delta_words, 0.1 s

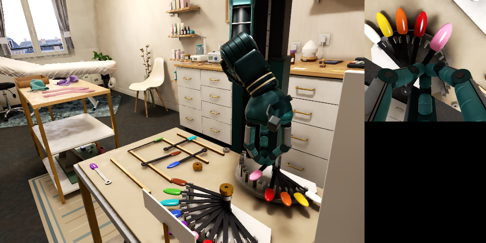R 170 278 469, 0 100 0, -73 0 68, 0, tips 0 -9 153, 7 4 152, -6 4 152. Base. Camera 377, -2 35 93, 100 6 0

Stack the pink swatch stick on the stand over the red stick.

R down 2t500510495i490494493m511493493 B500500500
